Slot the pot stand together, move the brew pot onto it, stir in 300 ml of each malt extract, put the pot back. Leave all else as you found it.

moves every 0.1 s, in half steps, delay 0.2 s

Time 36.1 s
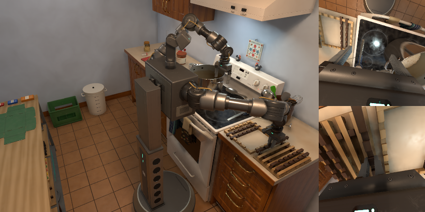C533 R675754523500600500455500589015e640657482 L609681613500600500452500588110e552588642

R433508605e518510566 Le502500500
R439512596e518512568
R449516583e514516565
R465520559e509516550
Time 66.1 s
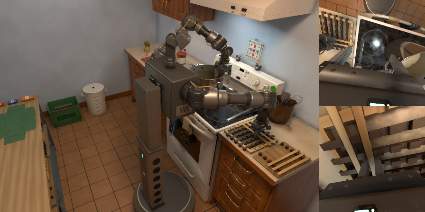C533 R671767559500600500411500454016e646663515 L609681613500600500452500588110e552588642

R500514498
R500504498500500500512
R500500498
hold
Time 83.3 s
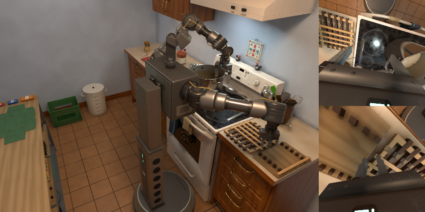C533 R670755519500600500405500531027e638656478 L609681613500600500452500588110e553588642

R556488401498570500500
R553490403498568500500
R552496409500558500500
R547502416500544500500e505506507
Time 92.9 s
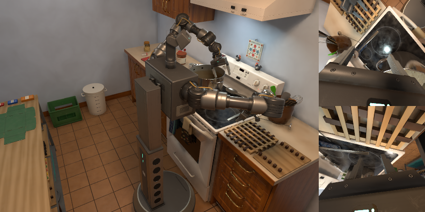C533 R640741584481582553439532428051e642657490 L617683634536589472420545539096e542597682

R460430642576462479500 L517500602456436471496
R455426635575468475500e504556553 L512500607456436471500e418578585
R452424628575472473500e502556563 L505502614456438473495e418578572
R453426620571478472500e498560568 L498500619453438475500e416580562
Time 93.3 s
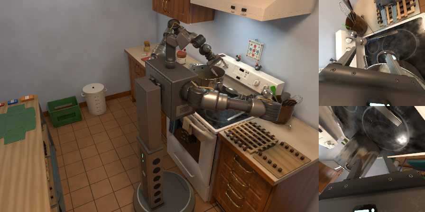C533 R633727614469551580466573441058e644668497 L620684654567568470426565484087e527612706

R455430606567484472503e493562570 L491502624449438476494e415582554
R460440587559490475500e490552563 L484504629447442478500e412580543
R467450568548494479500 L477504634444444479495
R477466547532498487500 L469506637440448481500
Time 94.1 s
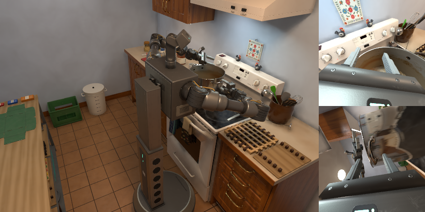C533 R619706646462501592500600499061e642685520 L614686708595532500491527404065e491644725

L431518617422484480500
L427524606420492482500
L425528594420498482500
L426532574419504486500
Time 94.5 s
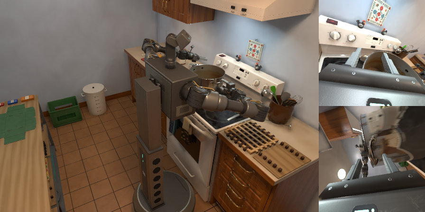C533 R619706646462500592500600500061e642686521 L601689733598519501507473404061e474654725

L427538556421510490500
L434540536422516496500
L436542521421520500500
L445538502426522505500
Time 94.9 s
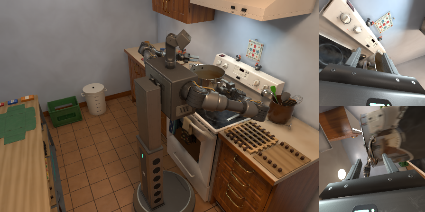C533 R619706646462500592500600500061e642686521 L585696748599509489499425434061e467661723

L451534490432522508500
L462524484444520510500
L470520483456518509500
L480512485469514505500
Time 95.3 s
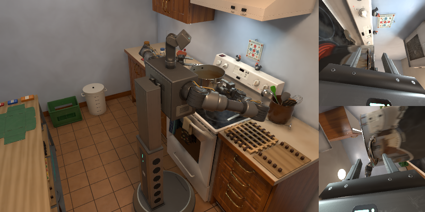C533 R619706646462500592500600500061e642686521 L574704749596503471497402479061e469668723

L487508490479510503500
L495502495490504502500e512508500
hold
hold
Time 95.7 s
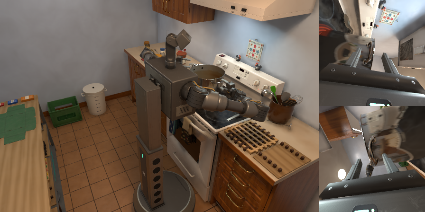C533 R619706646462500592500600500061e642686521 L570706746593500462500400499061e471673723

L500500498500500500500
hold
R497500506 L504500499
R492500515 L515498494
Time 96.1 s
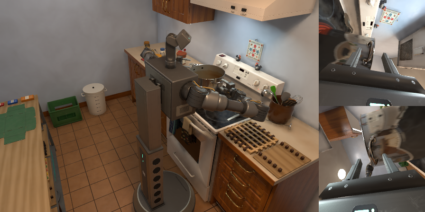C533 R619706646462500592500600500061e642686521 L570706746593501462500400500061e472673723

R486500528 L528498488
R482500540 L541498484500500498500
R481500546 L547498481
R481498546 L547500481
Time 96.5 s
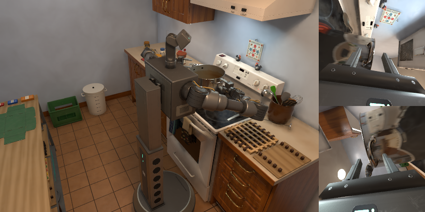C533 R617706650462500592500600500061e642686523 L574706745593500462500400500061e473673723

R481498542500500500479 L541500484498500500479
R485500532 L535500485
R489500521500500500460 L524500490500500500460
R495500509500500500460 L511498496502500500460
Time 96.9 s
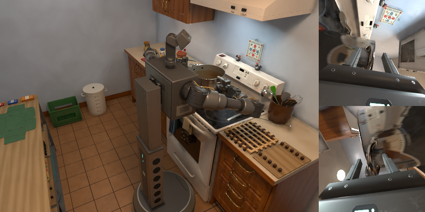C533 R614706659461500592500600500061e640688532 L583706741593499462499400501061e478673724

R495492507502500500460 L500498500500500500460
R495498507500500500470 L495500503500500500472
L495500505
R495500507
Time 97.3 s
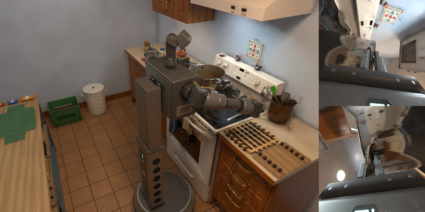C533 R613706660462500592500600500012e640688535 L586706739593500462500400500012e480673724

hold
L495498505
R495494509 L495492505
R495484509 L495482505
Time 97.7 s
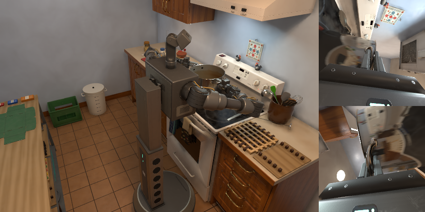C533 R613706660462500592500600500012e640688535 L586706739592501462501400500012e480673724

R495466507 L495466505
R495444507e512462504 L495442505
R496418497 L501416494
R497396477502502498500 L504390476
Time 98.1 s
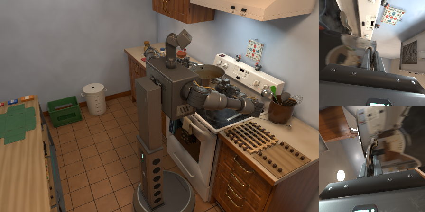C533 R613706662461500592500600499012e640688534 L586706741592502462503400500012e478671724

R503394440503504496500 L515386440500504490500
R515422401500506498500 L535416404499506494500e502472502
R529454375500508500500 L555446381499510494500
R535478368500508500500e506484382 L564466374499512494500
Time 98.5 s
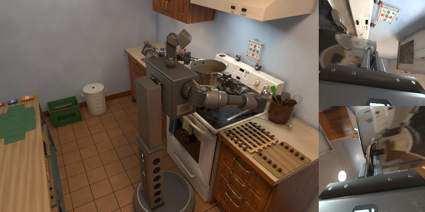C533 R615691659463501593500600499012e643680531 L588692738592502461502400500012e473664724

R536484372502510498500e497488376 L566470377499512494500
R529482377502510498500e488486379 L559472382499512494500
R523482376500510500500e480484380 L553476381497514493500
R521478374498510502500e474474383 L551474378497514495500
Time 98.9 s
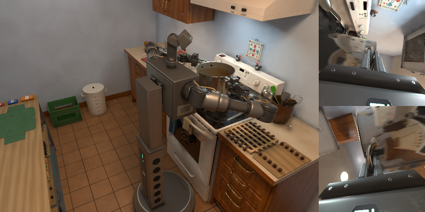C533 R624690633470500595500600500012e644677506 L603690714589502455502400499012e480661725

R524480372500510500500e466470381 L554470375499514496500e579496502
R528480373500510498500e457474386 L556468373499512494500e585496497
R530482373501510496500e449474387 L562470374497512491500e594500492
R531484375500510498500e443472394 L562476376495514493500e597506487
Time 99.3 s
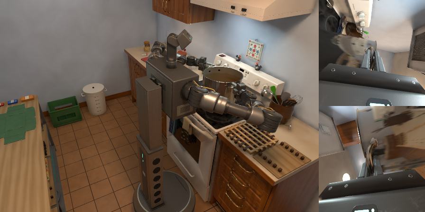C533 R630689609477500597499600499012e638673481 L615691692586503449503400499012e494661726

R529484377500512500500e437472399 L559476378497514495500e598504479
R524484380500512502500 L555474379496514497500e597506474
R522482380500512500500 L551472378497514495500e600508467
R522482380498512498500 L551472378495514493500
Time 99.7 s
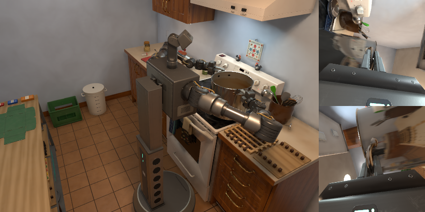C533 R638690587483500599500600500012e626669459 L629691670582502443502400499012e513662723

R526484381498512498500 L555474379495514493500e602508455
R528484381500512500500 L559474380495514495500e604506445
R528486383500512500500 L557474379497512495500e601512437
R526486383498512500500 L555474379497512495500e595516432
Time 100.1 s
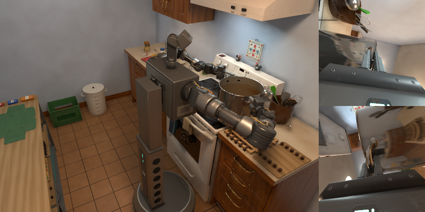C533 R645689560491500600500600500012e612665443 L643690644577502436501400499012e534664715

R524484386498512498500 L550472382495512495500e590516427
R521482390498512498500 L550468384495512495500e587514420
R519484400498512498500 L545472394495512495500e580514417
R517488414498510500500 L539476407495510495500e566512423
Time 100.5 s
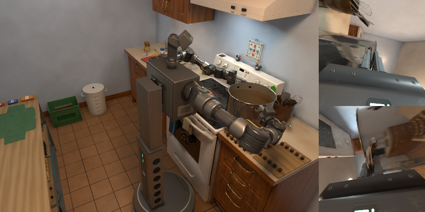C533 R653690536498500600499600500012e599661434 L657691619572503431502400498012e553666701

R510500437498508500500 L525488431494508497500e550518435
R499516465 L508504461e529526458
R489524490 L494512485e516532472
R485526506496502499500 L486516502e506534485
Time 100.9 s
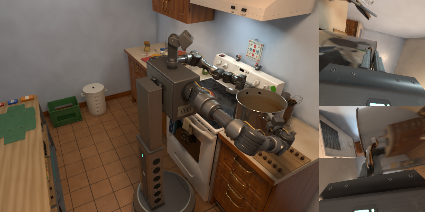C533 R658691519503499600500600501012e593659431 L667692603568503427501400498012e566669686

R484516510 L483506505e503526490
R485512506 L484500502e503524490
R486508502 L484494498e503518492
R486506500 L484492496e505516491
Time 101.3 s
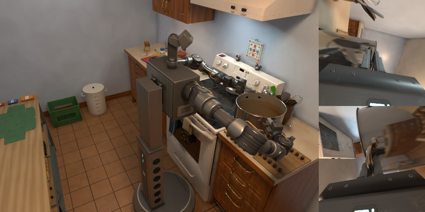C533 R658699518504499600500600501012e596661433 L668700601568502426501400498012e568675683

R488514502498502500539 L484506498496502497538e501516492
Le501514494
L484506502496502497500
hold
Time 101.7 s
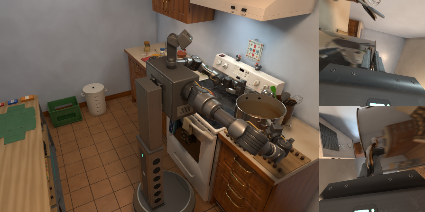C533 R658701517505498600500600502012e598662434 L668701601568501426501400499012e568677681

hold
R499514504 L503510505500500502500
hold
hold
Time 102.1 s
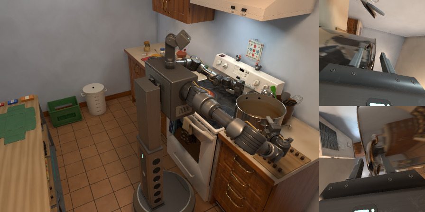C533 R657701518505499600502600501050e597662434 L665701600567499426499400500050e568678681

hold
hold
R501512496 L497500508
R501512482 L487500518
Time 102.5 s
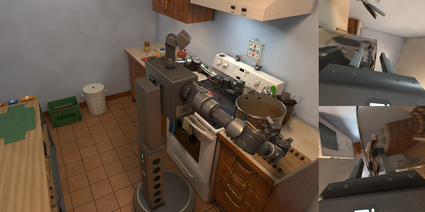C533 R657701518505499600501600501050e597662433 L666702601567500426500400500050e568678681

R498508461 L473498532
R495504441 L459498544
R494502436 L455496544
R494500446 L462496537e472490536
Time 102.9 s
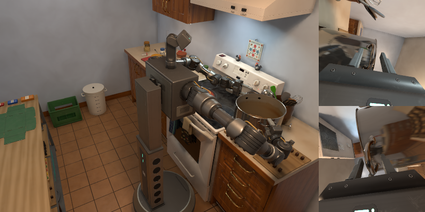C533 R657702513505500600500600500051e597662433 L662703605567500426500400500050e565678685

R499500467 L478498523e484486522
R502500486 L492500511e495496507
L500500502e498502502
hold
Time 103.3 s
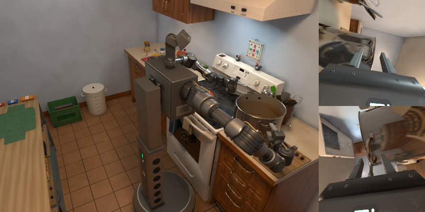C533 R656702503506500600500600500051e595661432 L656702612567500426500400500050e560676693

R498500500
hold
hold
hold
